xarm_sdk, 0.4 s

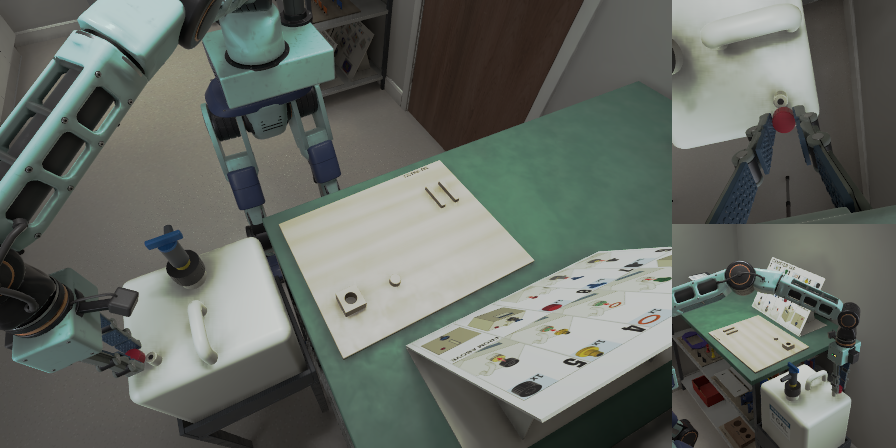R 569 -391 54, 0 1 -100, 100 3 0, 25. Base. Camera 843 -145 597, -54 21 -81, 41 91 -3
arm.set_servo_cartesian([569.5, -390.6, 54.4, 179.8, -0.5, 91.6])
arm.set_gripper_position(153)
base.move(0.0, 0.0, 0.0)

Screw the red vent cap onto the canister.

arm.set_servo_cartesian([569.5, -374.5, 47.8, 180.0, -0.6, 91.6])
arm.set_gripper_position(0)
base.move(0.0, -0.2, 0.0)
